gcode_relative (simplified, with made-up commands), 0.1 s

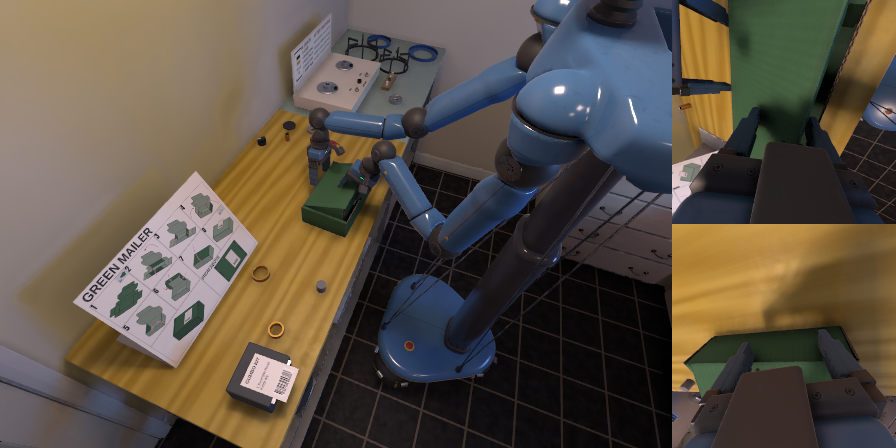R 633 -51 73, -8 18 -98, -3 -98 -17, 93. L 490 7 113, 43 0 -90, -90 2 -43, 66. Base. Camera 224 821 1003, 22 -58 -79, -92 -39 3

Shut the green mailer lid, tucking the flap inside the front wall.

T2 G91 G1 X-2.6 Y0.6 Z0.1 A-0.2 B1.6 C0.0 S91.1
